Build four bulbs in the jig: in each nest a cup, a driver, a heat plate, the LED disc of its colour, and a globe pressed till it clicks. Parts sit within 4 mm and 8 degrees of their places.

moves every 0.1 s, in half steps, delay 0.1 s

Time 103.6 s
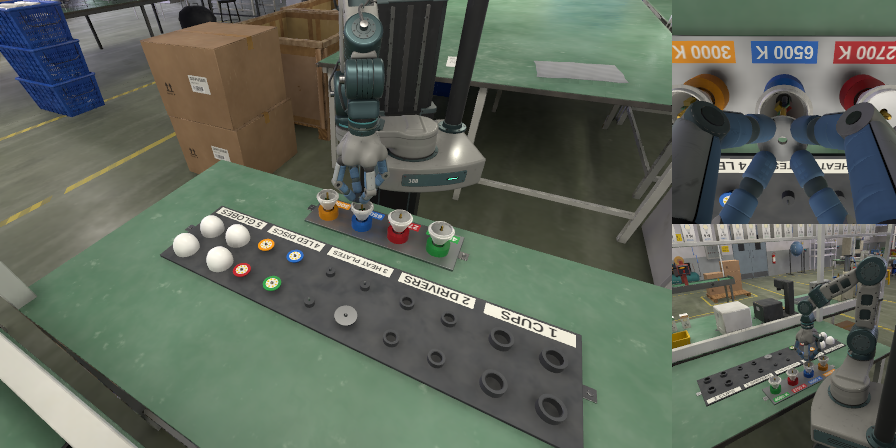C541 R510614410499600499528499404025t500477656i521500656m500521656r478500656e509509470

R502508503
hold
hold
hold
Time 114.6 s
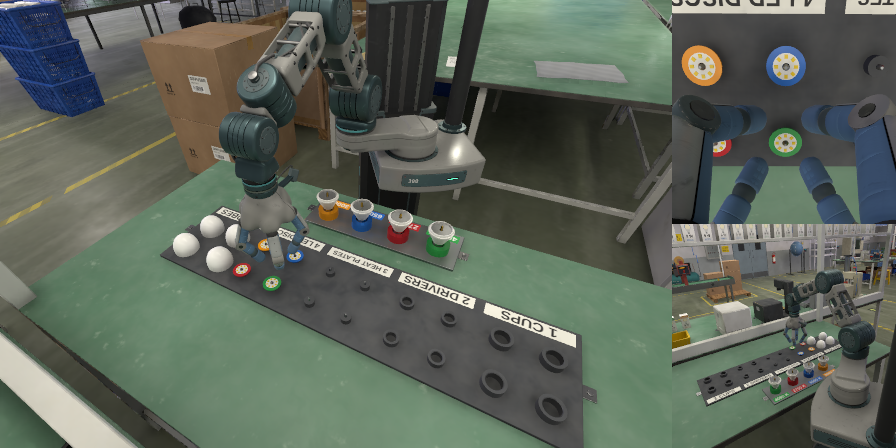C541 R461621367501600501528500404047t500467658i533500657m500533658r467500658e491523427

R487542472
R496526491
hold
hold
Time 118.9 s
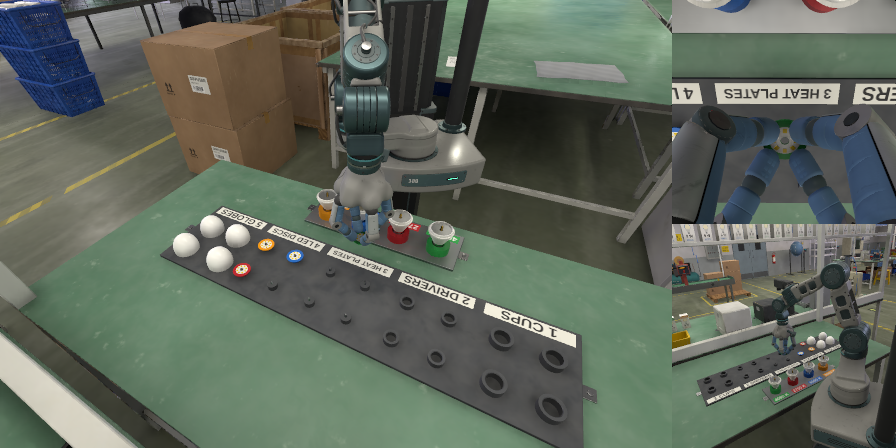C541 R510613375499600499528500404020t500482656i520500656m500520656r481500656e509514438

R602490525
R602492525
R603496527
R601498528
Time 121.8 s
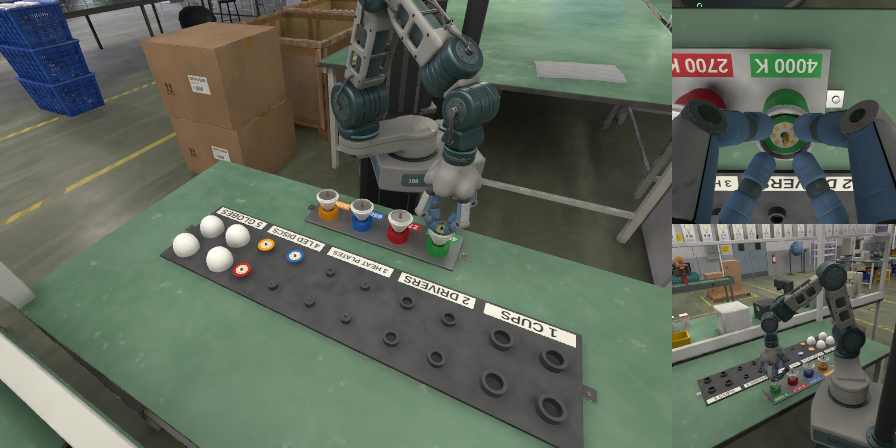C541 R554618387500600500528500404036t500472657i527500656m500527656r473500656e522512437

R458472493i504500501m500504501r496500501
R430478491
R407486488
R397494488
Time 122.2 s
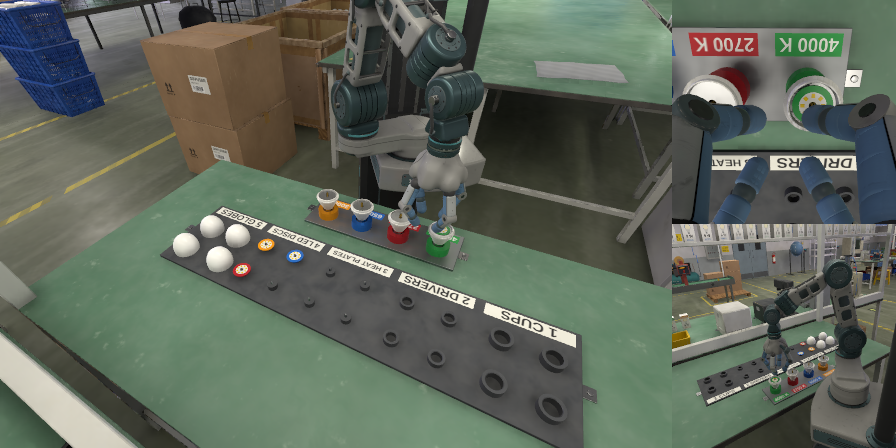C541 R543612385500600500528500404047t500467657i533500657m500533658r467500657e518511441

R393500486
R392502487
R392504487
R393506486
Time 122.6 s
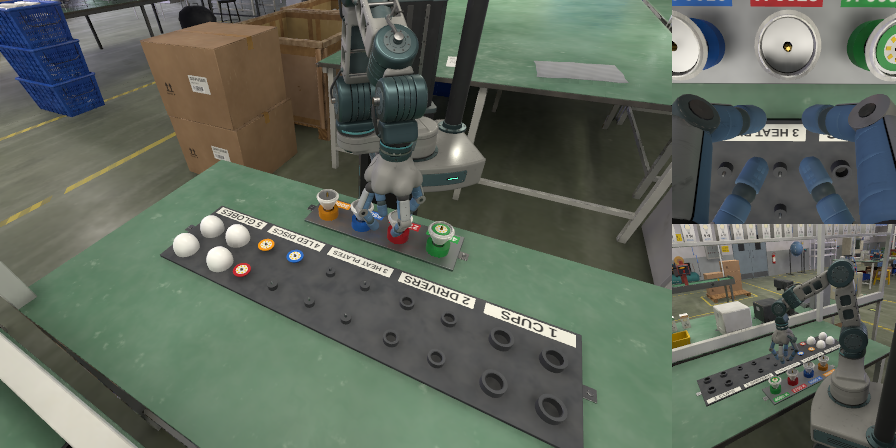C541 R520612382501600500528500404047t500467657i533500658m500533658r467500657e512511444

R392506484
R392508484
R393510486
R393510486e464520481
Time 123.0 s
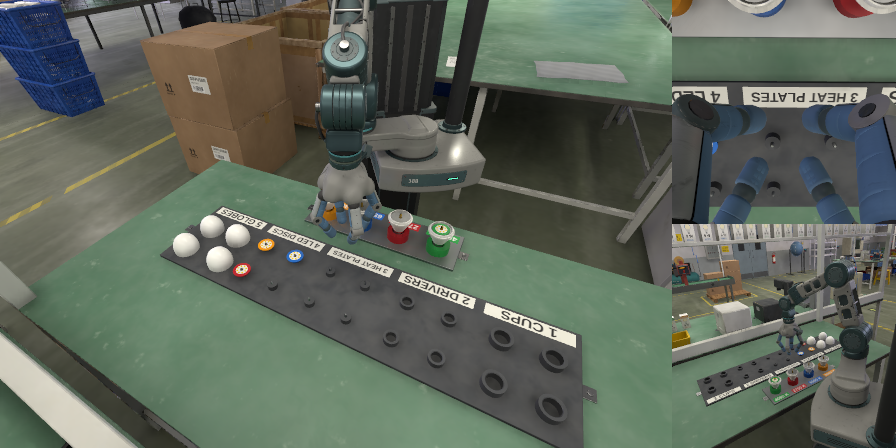C541 R494614379501600500528500404047t500467657i533500658m500533658r467500657e505513440

R392510487
R393512488
R395514484
R395516484
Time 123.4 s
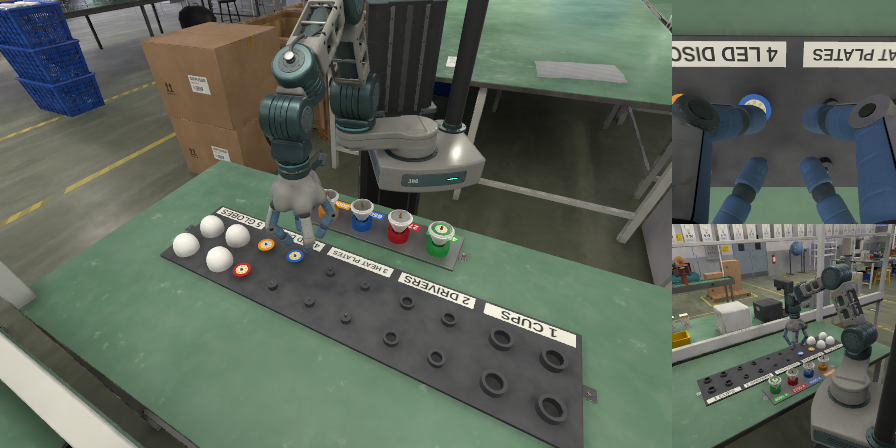C541 R474616376501600500528500404047t500467657i533500658m500533658r467500657e498517436

R395516487
R396520486
R401528485
R409536487e450546472
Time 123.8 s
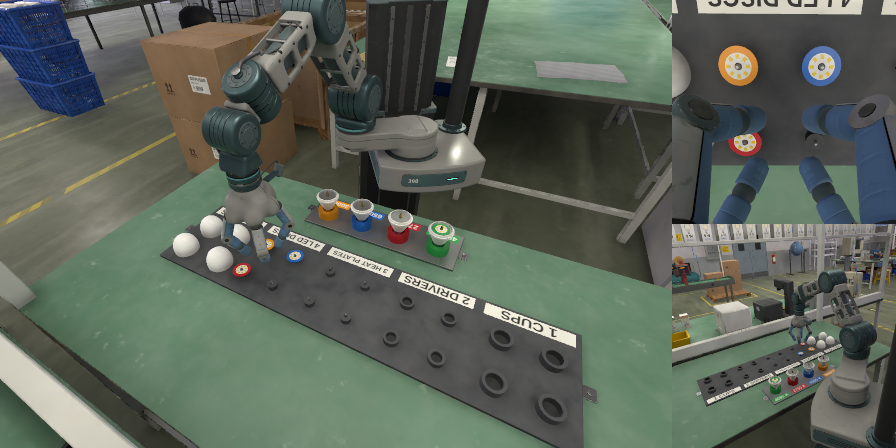C541 R452620373501600500528500404047t500467657i533500658m500533658r467500657e488524429

R439538490e463540480
R468536496
R490522497
R498508497
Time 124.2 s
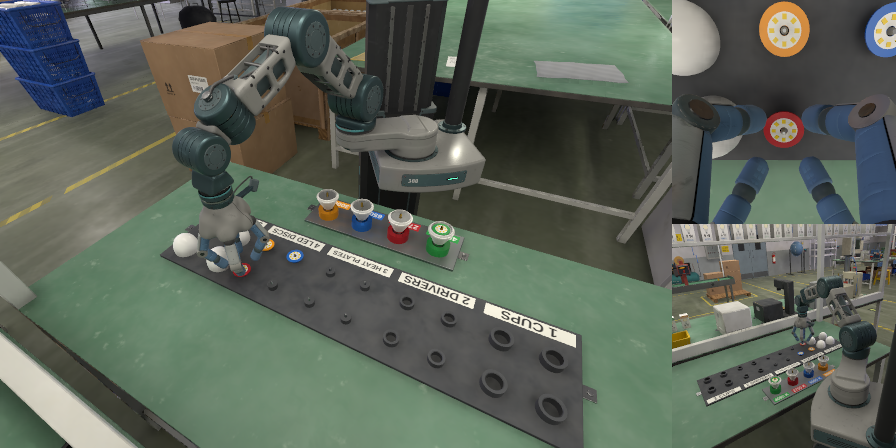C541 R440628372501600500528500404047t500467657i533500658m500533658r467500657e479532424

hold
hold
R502512499t500505500i495500500m500494500r505500500
R502522499
R502524499t500505500i495500500m500494500r505500500
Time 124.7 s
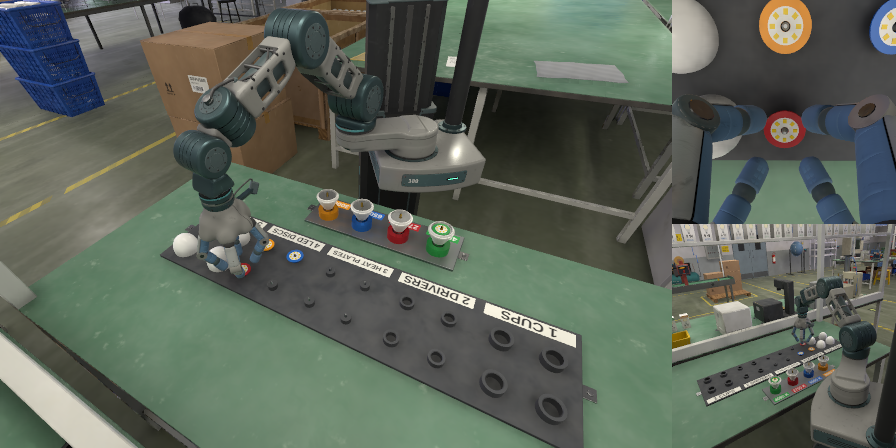C541 R440629372500600500528500404045t500468657i532500658m500532658r468500657e479533424

R500518500t500505500i495500500m500494500r505500500
R501512502t500505500i495500500m500494500r505500500
Rt500505500i495500500m500494500r505500500
Rt500499500i498500500m500500499r505500500
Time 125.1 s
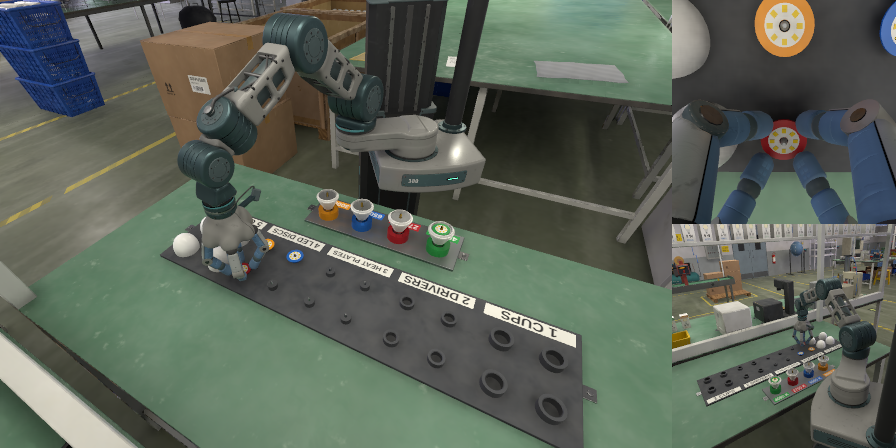C541 R440633372500600500528500404031t500475657i526500658m500524658r474500658e478534423

Rt500503498i495500498m500493497r505500498
Rt500505497i493500496m500490495r507500496
Rm500491497
Rt500504499i494500498m500494498r505500498
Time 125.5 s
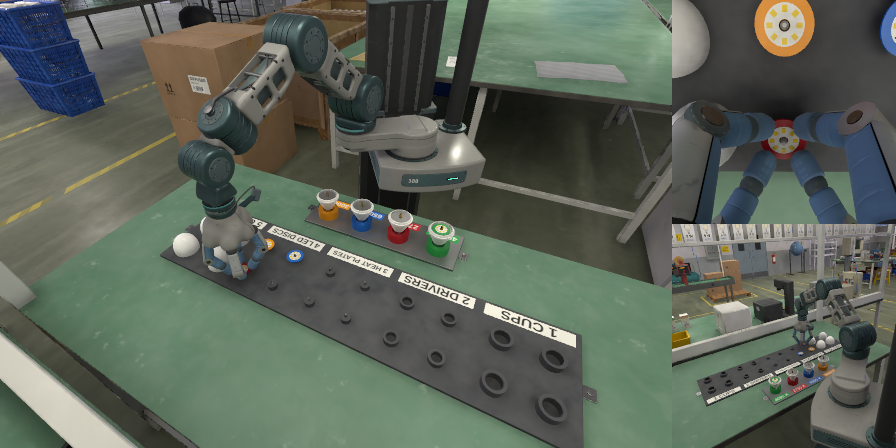C541 R440633372500600500528500404021t500479656i521500656m500518656r480500656e478534423

Ri496500499m500495498r504500499
Rt500504499i494500498m500494497r506500498
Ri493500497m500492497r507500497
Rt500505498i492500496m500491496r508500496
Rt500506497i491500495m500490495r509500495
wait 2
R500498500
R500492500
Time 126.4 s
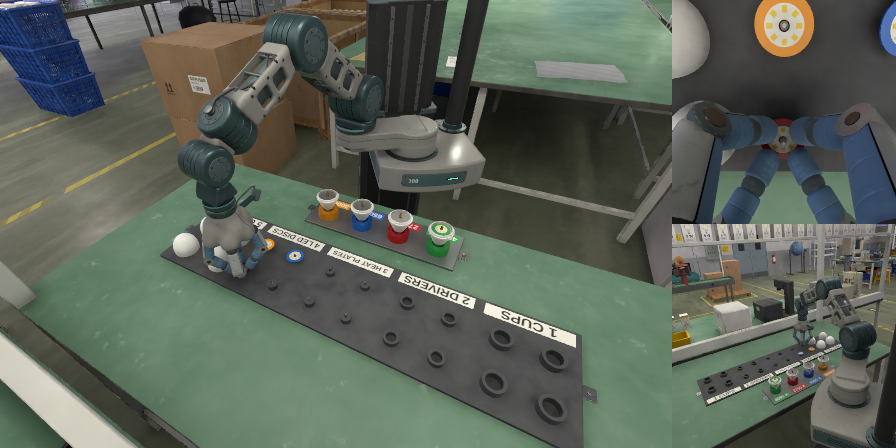C541 R440633372500600500528500404020t500479656i519500655m500518656r481500655e478534423

R500484500
R501478502
R506470501
R515464504
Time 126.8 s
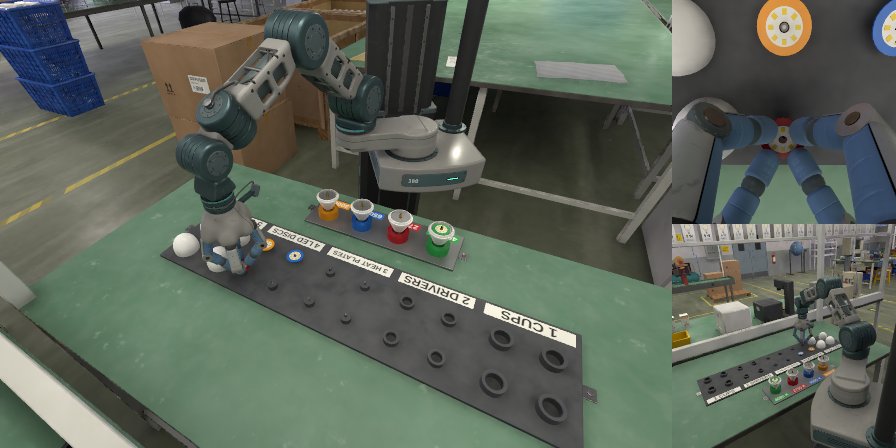C541 R440629372500600500528500404020t500479656i519500655m500518656r481500655e479533423

R543460511
R568458520
R590462526
R601468531
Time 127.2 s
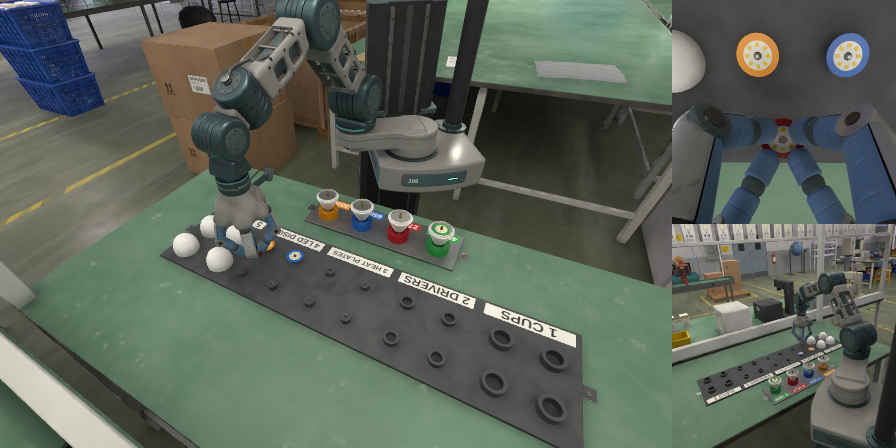C541 R451621375500600500528500404020t500479656i519500655m500518656r481500655e485526428

R607474532e553464550
R609478532e551470550
R609480532e547472548
R611482531
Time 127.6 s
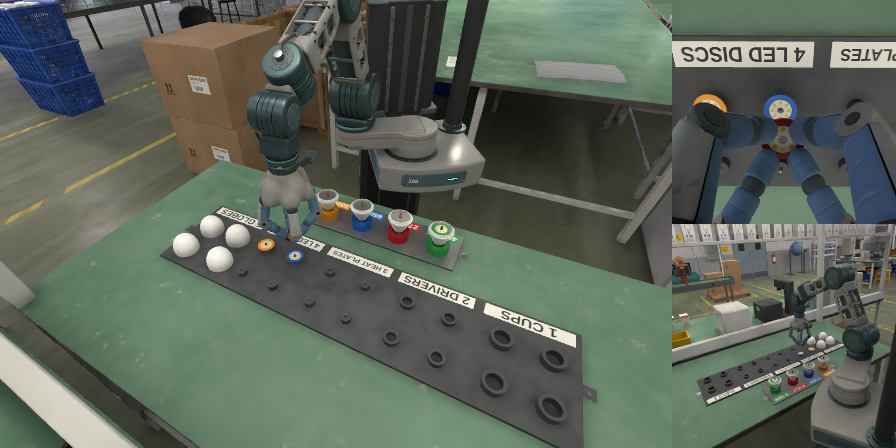C541 R476615382499600499528500404020t500479656i519500655m500518656r481500655e499515442

R611484531
R611486531
R611488531
R611490531
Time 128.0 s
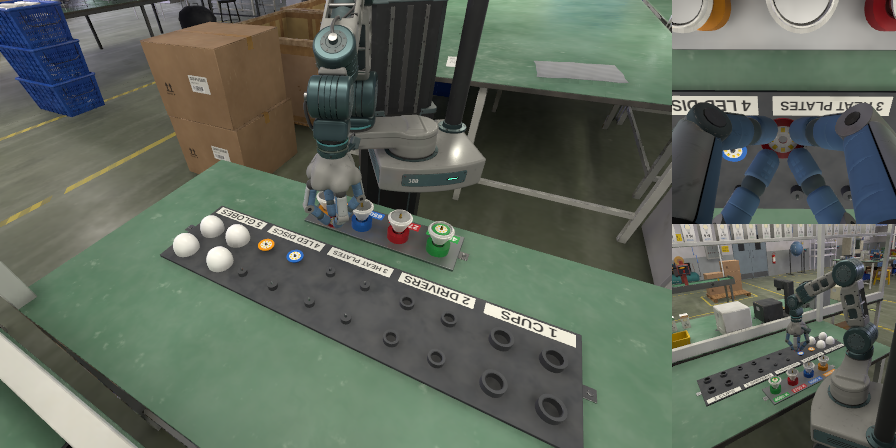C541 R500612389499600499528500404020t500479656i519500655m500518656r481500655e507511451

R611492531
R611496531
R608504530
R599512527
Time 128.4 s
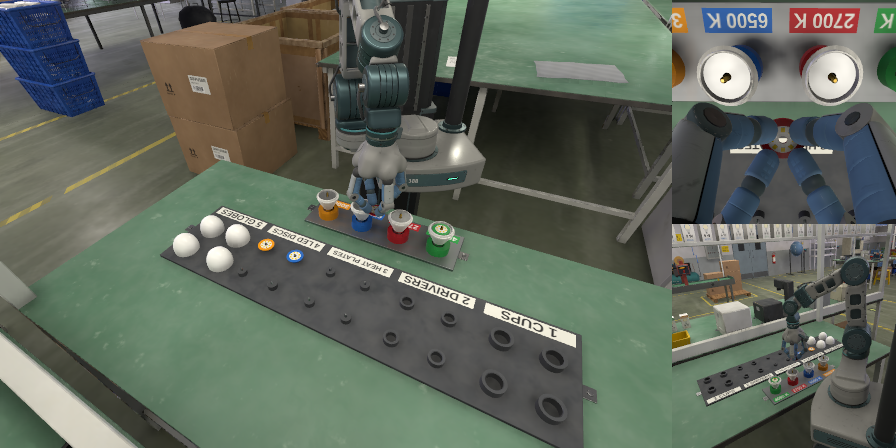C541 R523611396499600499528500404020t500479656i519500655m500518656r481500655e511509457

R570524519
R539530509
R515522504
hold
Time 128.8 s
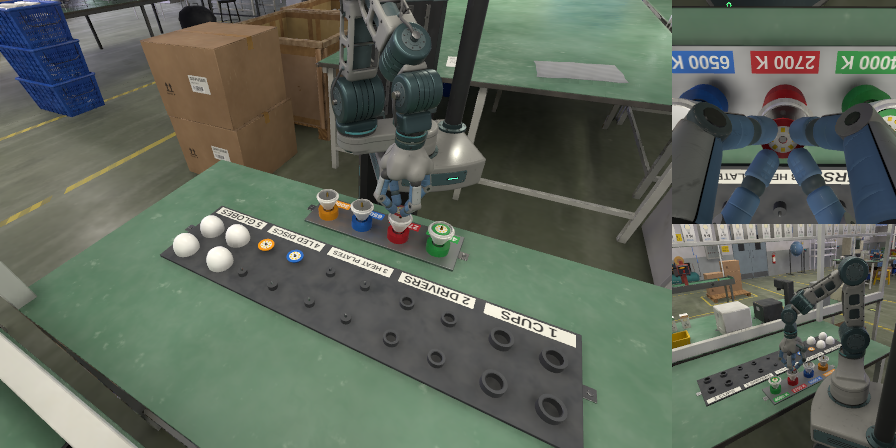C541 R533616398499600500528500404020t500479656i519500655m500518656r481500655e512509454

hold
hold
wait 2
R502502499
R500506497
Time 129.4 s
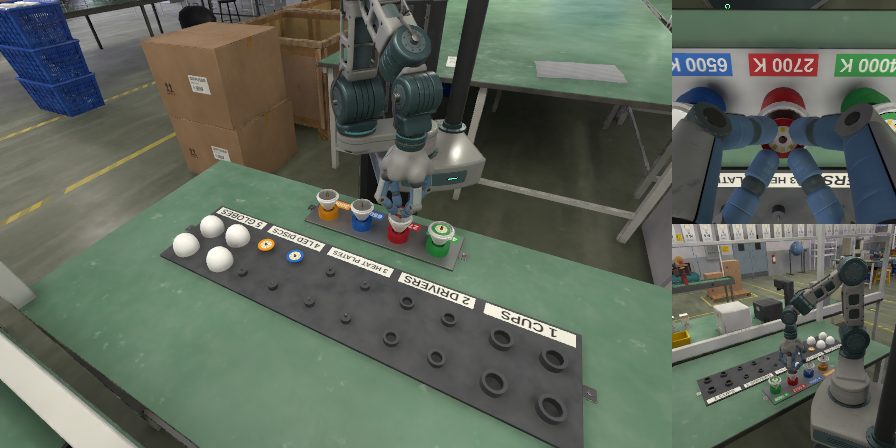C541 R533617398500600500528500404020t500479656i519500655m500518656r481500655e512509453

R500508497
R499508498
R500508500
R500508500
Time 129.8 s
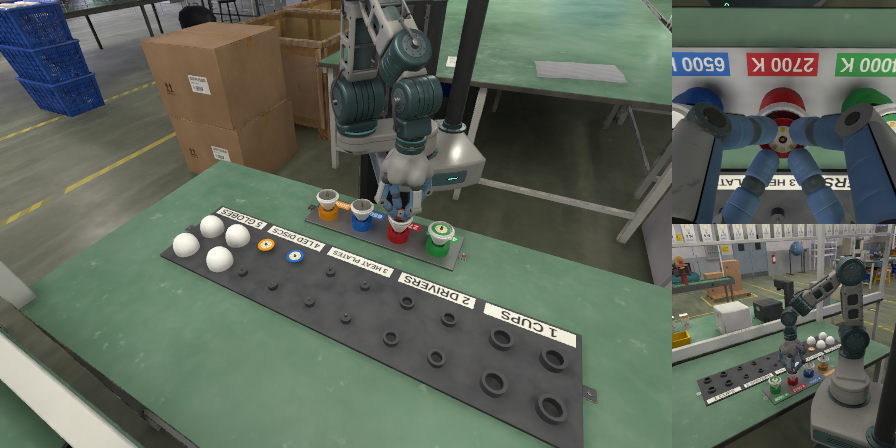C541 R533618398500600500528500404020t500479656i519500655m500518656r481500655e513509452

R500506500
hold
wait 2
Rt500505498i492500496m500491495r508500496
R500498500t500498500i501500499m500501499r500500499
